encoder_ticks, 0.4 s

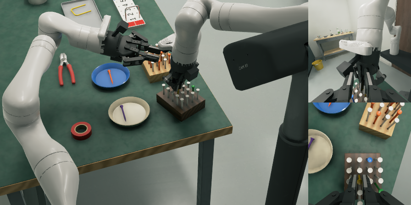R joints 23 47 -29 62 30 63 157, 622 40 99, 25 8 -96, 47 -88 5, 10. L joints -21 81 -83 37 1 93 97, 650 114 208, -31 -92 -22, -93 35 -15, 24. Camera -556 293 1145, 72 -11 -68, -18 -98 -3
2304,2587,1721,2751,2390,2760,3833,10,1814,2973,1108,2467,2064,3108,3149,24

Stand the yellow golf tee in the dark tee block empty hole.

2303,2587,1721,2751,2390,2760,3834,25,1814,2973,1108,2467,2064,3108,3149,24
